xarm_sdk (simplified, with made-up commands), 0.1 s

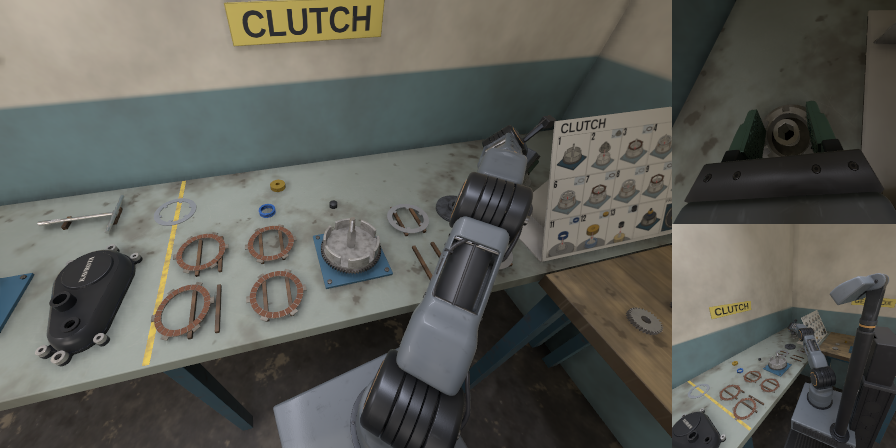R 449 -639 61, 14 -83 -54, -99 -17 0, 52. Base. Head -23 46. Camera 14 135 521, 64 -28 -72, -39 -92 0
arm.set_servo_cartesian([448.6, -638.9, 60.9, -180.0, -57.4, -80.4])
arm.set_gripper_position(468)
base.move(0.0, 0.0, 0.0)
head.move(-23.2, 45.8)

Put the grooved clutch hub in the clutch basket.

arm.set_servo_cartesian([448.6, -639.0, 53.8, -180.0, -57.4, -80.4])
